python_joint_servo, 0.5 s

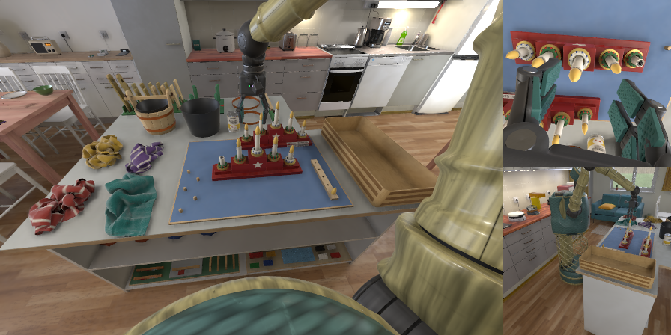R joints 158 19 14 106 -26 -59 47, 692 -241 281, 0 0 -100, 44 90 0, 70. Torso joints 559. Base. Head -20 43. Camera 128 -30 592, 69 -25 -68, -34 -94 0
arm.servo_j([2.763, 0.323, 0.243, 1.849, -0.457, -1.021, 0.825])
arm.gripper.move(0.070)
torso.move(0.559)
base.move(0.000, 0.000, 0.000)
head.move(-0.351, 0.750)

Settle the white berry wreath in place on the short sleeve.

arm.servo_j([2.776, 0.615, 0.324, 1.878, -0.748, -1.167, 0.044])
torso.move(0.560)
